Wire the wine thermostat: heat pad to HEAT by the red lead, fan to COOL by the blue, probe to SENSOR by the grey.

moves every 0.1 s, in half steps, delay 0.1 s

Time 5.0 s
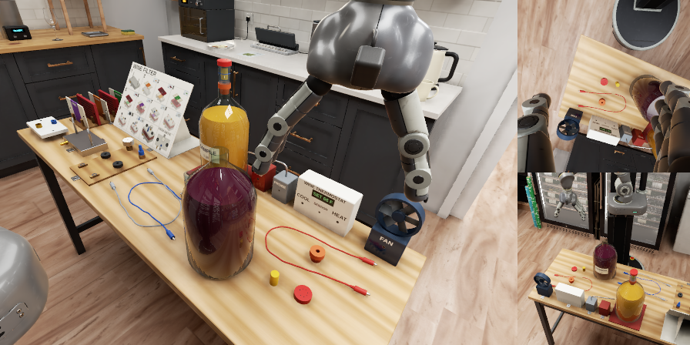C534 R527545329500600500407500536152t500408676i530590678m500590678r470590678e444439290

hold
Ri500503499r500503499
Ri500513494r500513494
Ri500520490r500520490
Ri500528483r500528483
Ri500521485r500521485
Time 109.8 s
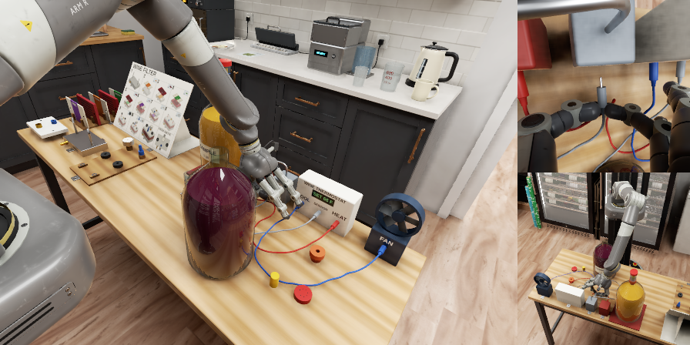C534 R516639428536593493565470431004t500483658i530594677m500511660r470594676e444499391

hold
hold
R500500503496504502500t500504498i500502499m500492496r500502499
R502500507493506505500t500507497i500503499m500489494
R505500509i500502499m500488493
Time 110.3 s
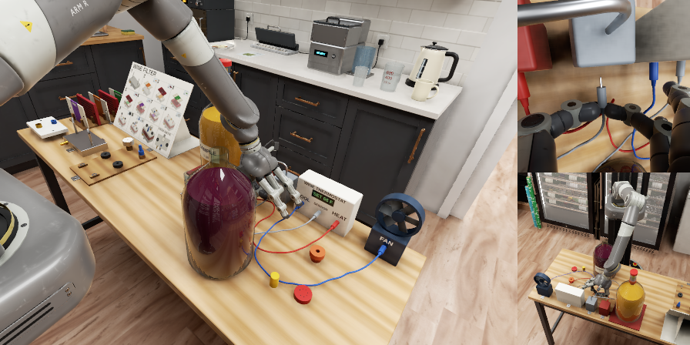C534 R516639428535593490564469430004t500483658i530594676m500511660r470595676e444499392

R506500508t500508496m500487492
R508500506i500499500r500499500
R508500506
R506502505
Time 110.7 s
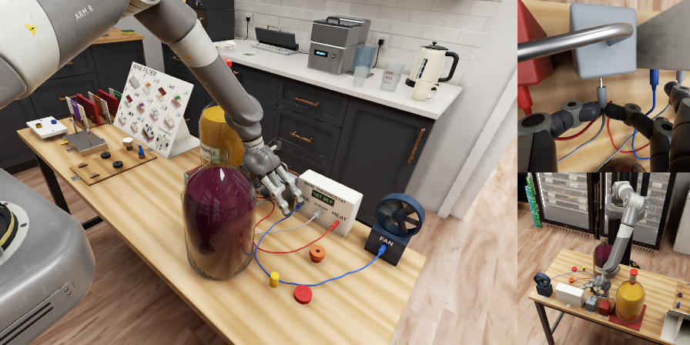C534 R517639430533594489564469430004t500483658i530595676m500511660r470595676e446501392

R505500507
R507498511501504498500
R510498513504508498500
R513498513504506498500m500486492
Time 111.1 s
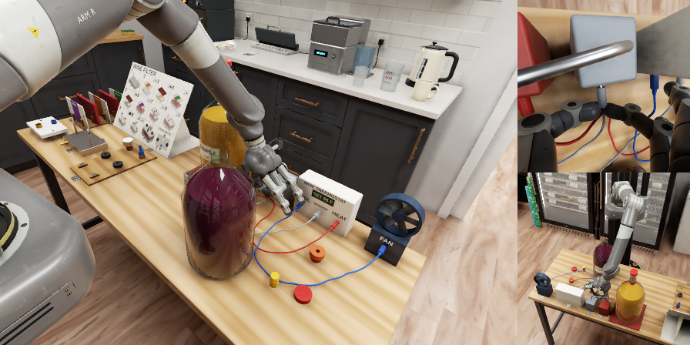C534 R518640431534594489563469428004t500483658i530595676m500511660r470594676e446502392

R516496516t500510495m500483490
R516498516t500512494m500481488
R518498520t500513492m500479486
Rt500515491m500476484
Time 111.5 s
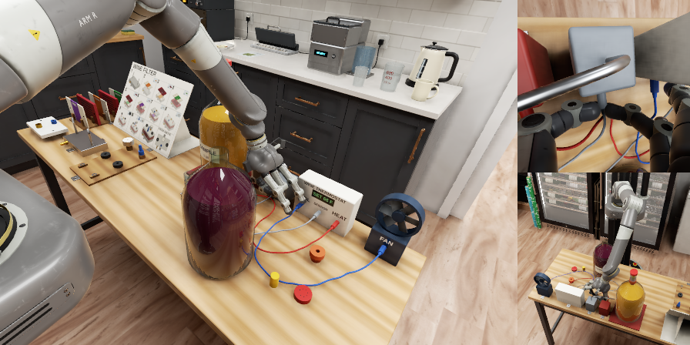C534 R520640433534594489561470427004t500484658i530595676m500511660r470594676e447504393

R511496512t500516490m500474482
hold
hold
R505494507
R500494500
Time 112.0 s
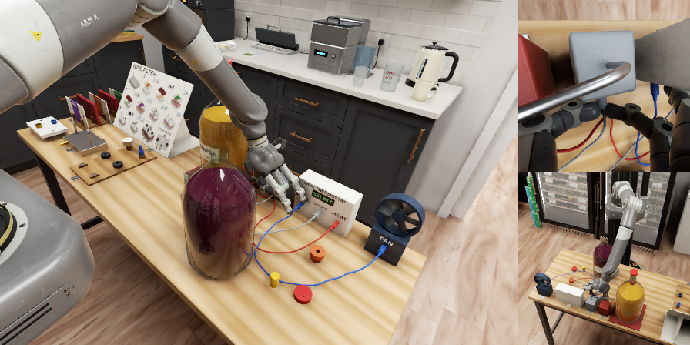C534 R520640434534594489561470427003t500484658i530595676m500511660r470594676e447505393

R497496497
R495496496
hold
R498498496
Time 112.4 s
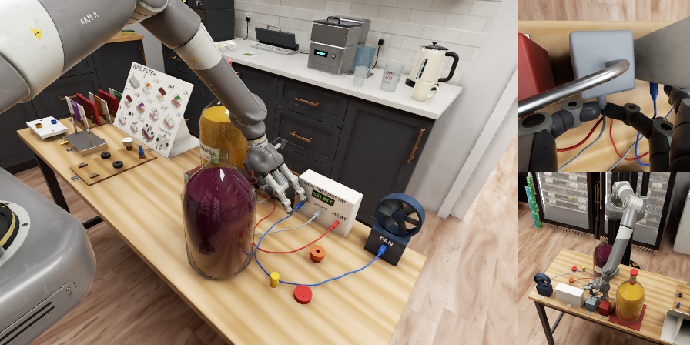C534 R520639433534593490561470427003t500484659i530595676m500510661r470594676e447504393

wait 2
Rt500509495m500487492
Rt500499500m500499500
Rt500498500m500501500
Rt500497500m500503500
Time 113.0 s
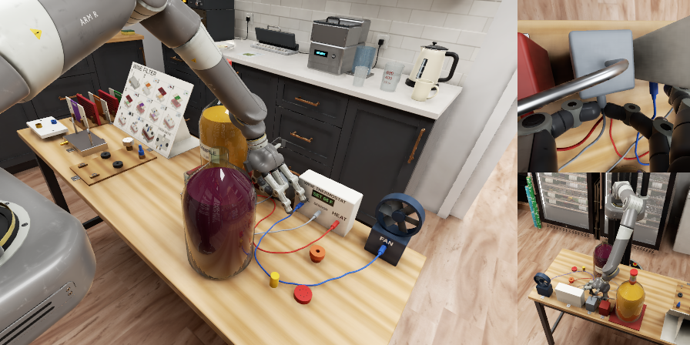C534 R520639433534593490561470427004t500483659i530595676m500510661r470594676e447504393

Rt500496500m500504500
Rt500493500i500508496m500509500r500509496
Rt500494499i500519490m500510499r500519490
Ri500520488
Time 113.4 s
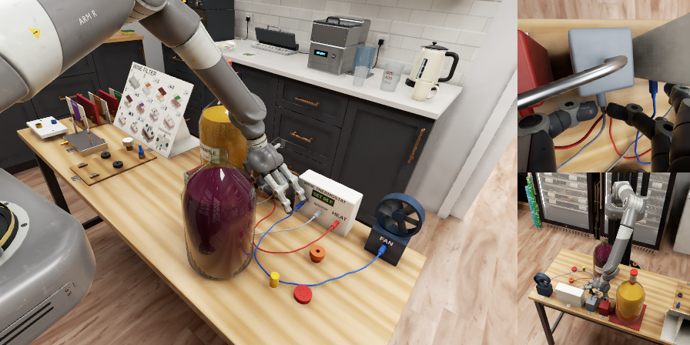C534 R520639433534593490561470427012t500479659i530596675m500515661r470596675e446503392

Ri500518488r500518488
Ri500512491r500512491
Ri500508493r500510492
Ri500505496r500506495
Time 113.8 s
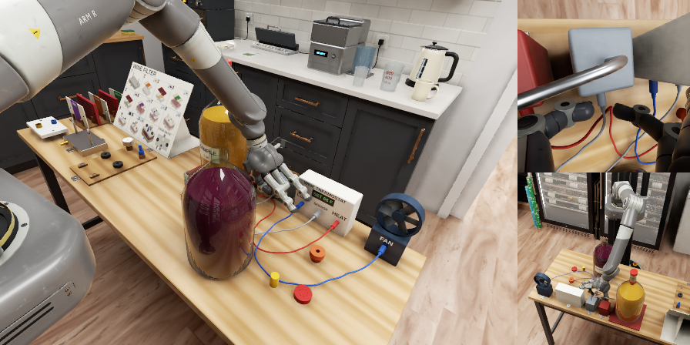C534 R520639433534593490561470427024t500475658i530620661m500522660r470618662e446503392

R497490500t500501500
R491472498t500501500
R486450491e493450484
R486430483502502504500e496432473
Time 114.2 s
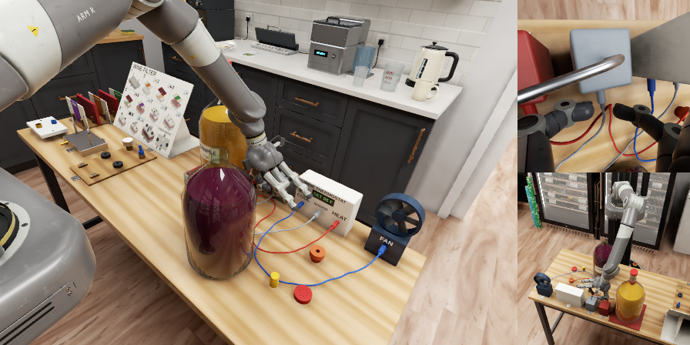C534 R519637433534593490561470427024t500475658i530625657m500523660r470624657e445501392

R494418466502502507500e506418461
R505414447502502510500e522410445
R512416438504502514500e531412437
R514422439503502515500e531422437
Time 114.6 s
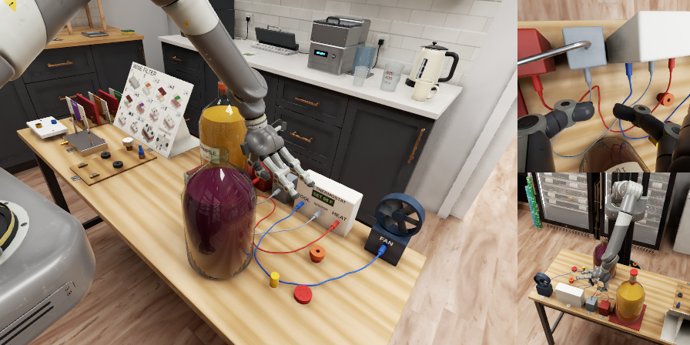C534 R517620426530595492562474426023t500475658i530625657m500523660r470624657e447483383

R513436449501502511500e526440446
R508454462501502508500
R503474477
R503488490
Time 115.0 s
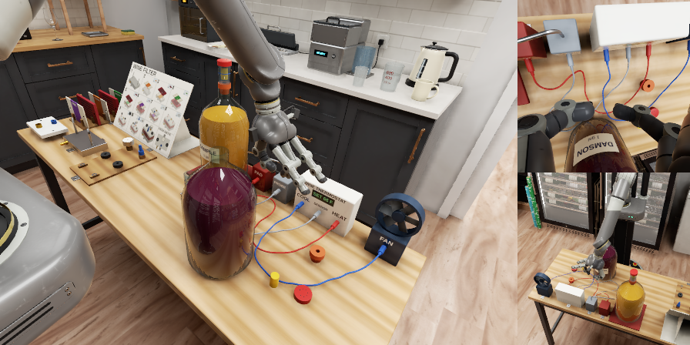C534 R519606414522597494563481425023t500475658i530625657m500523660r470624657e452469371

R501498498499500502500
hold
hold
hold
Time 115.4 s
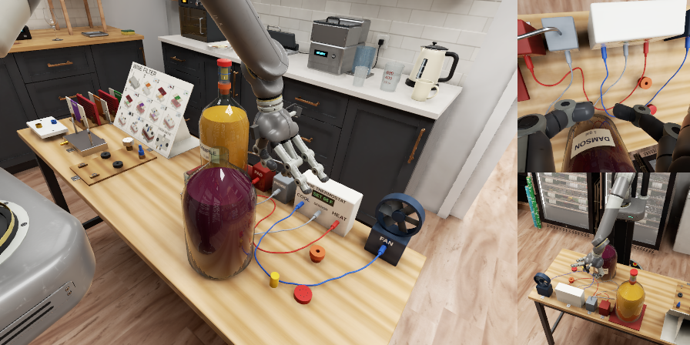C534 R520604413521598494563481425023t500475658i530625657m500523660r470624657e452468370

hold
hold
hold
hold
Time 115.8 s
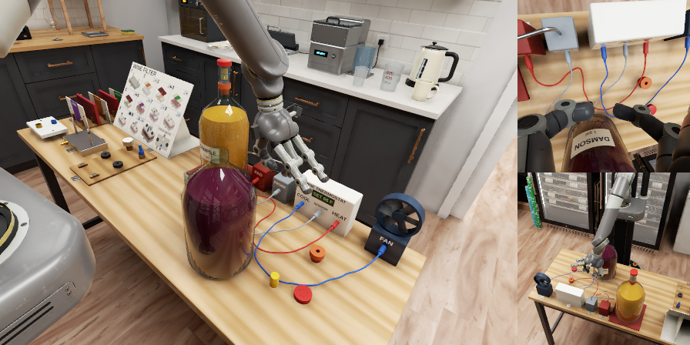C534 R520604413521598494563481425023t500475658i530625657m500523660r470624657e452468370

hold
hold
hold
hold
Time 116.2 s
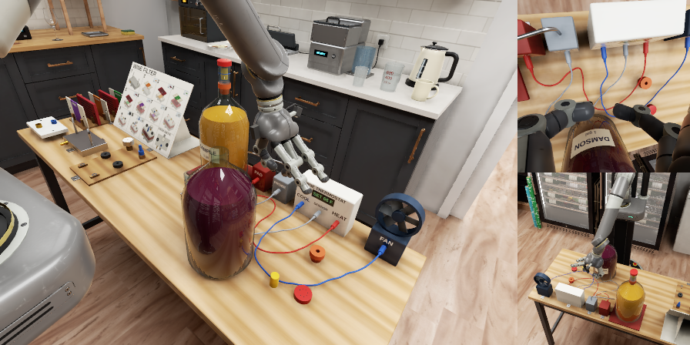C534 R520604413521598494563481425023t500475658i530625657m500523660r470624657e452468370

done
